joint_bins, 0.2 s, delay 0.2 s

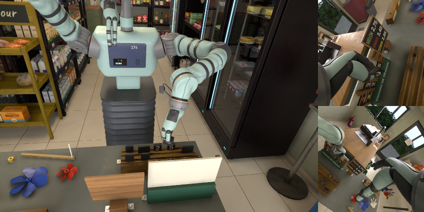R joints 140 55 -85 103 -109 104 -135, 404 -40 540, 0 0 -100, 100 0 0, 81, tips 13 -10 103, 18 89 104, 3 90 105. L joints 90 53 -81 86 108 -70 43, 563 139 246, -19 10 -98, -84 49 21, 6, tips 13 -31 104, 18 -49 105, 3 -50 105. Torso joints 302. Base. Camera 1074 8 701, -83 14 -53, 14 99 5

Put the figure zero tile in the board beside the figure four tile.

128 128 128 128 128 128 128 255 128 128 128 128 128 128 128 128 128 132 111 122 104 124 123 159 0 128 128 128 128 128 128 128 128 128 128 128 128 128
